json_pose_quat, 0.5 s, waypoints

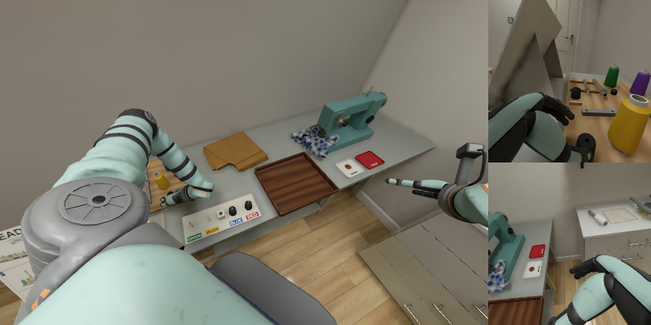R 470 -168 339, 45 59 -67, 49 -79 -36, 81, tips 13 -10 103, 18 89 104, 3 90 105. L 207 513 68, 18 74 -64, 97 -24 0, 46, tips 12 -10 105, 18 -68 105, 3 -69 105. Base. Head 32 47. Camera 82 42 684, 55 36 -76, 53 -85 -2
{"right": {"position": [0.470, -0.168, 0.339], "rotation": [0.266, -0.896, -0.185, -0.305], "gripper": 0.081, "thumb": [0.013, -0.010, 0.103], "index": [0.018, 0.089, 0.104], "middle": [0.003, 0.090, 0.105]}, "left": {"position": [0.207, 0.513, 0.068], "rotation": [0.262, -0.713, -0.560, -0.331], "gripper": 0.046, "thumb": [0.012, -0.010, 0.105], "index": [0.018, -0.068, 0.105], "middle": [0.003, -0.069, 0.105]}, "base": [0.000, 0.000, 0.000], "head": [0.558, 0.819]}

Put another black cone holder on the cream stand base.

{"right": {"position": [0.470, -0.168, 0.340]}, "left": {"position": [0.214, 0.536, 0.033], "rotation": [0.259, -0.711, -0.562, -0.334], "gripper": 0.044, "thumb": [0.013, -0.011, 0.105], "middle": [0.003, -0.068, 0.105]}}
